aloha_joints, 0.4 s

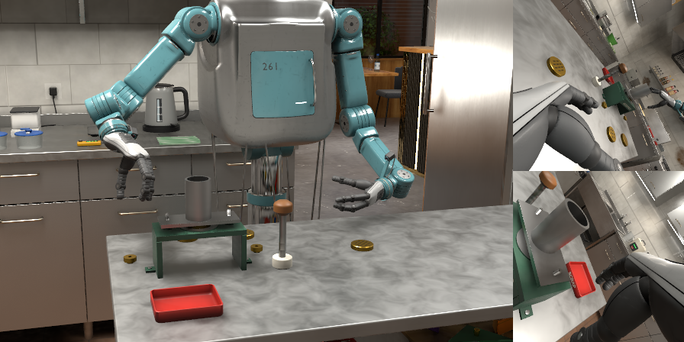R joints 2 45 16 86 66 -57 -48, 457 -516 180, 24 -13 -96, 89 41 17, 79, tips 15 0 125, 21 94 126, 4 94 126. L joints 3 8 -4 63 101 -77 -7, 326 69 97, -37 -92 13, -87 39 31, 96, tips 15 12 123, 21 -106 124, 4 -106 125. Torso joints 515. Base. Camera 1802 -787 556, -90 37 -23, 38 92 1
[0.049, 0.146, -0.067, 1.094, 1.755, -1.338, -0.114, 1.00, 0.015, 0.012, 0.123, 0.021, -0.106, 0.124, 0.004, -0.106, 0.125, 0.038, 0.785, 0.285, 1.498, 1.157, -0.987, -0.839, 0.82, 0.015, 0.000, 0.125, 0.021, 0.094, 0.126, 0.004, 0.094, 0.126, 0.515, 0.000, 0.000, 0.000]

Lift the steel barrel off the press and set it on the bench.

[0.048, 0.147, -0.066, 1.094, 1.755, -1.338, -0.114, 1.00, 0.015, 0.012, 0.123, 0.021, -0.106, 0.124, 0.004, -0.106, 0.125, 0.355, 0.863, 0.084, 1.445, 1.224, -1.132, -0.982, 0.82, 0.015, 0.000, 0.125, 0.021, 0.094, 0.126, 0.004, 0.094, 0.126, 0.515, 0.000, 0.000, 0.000]
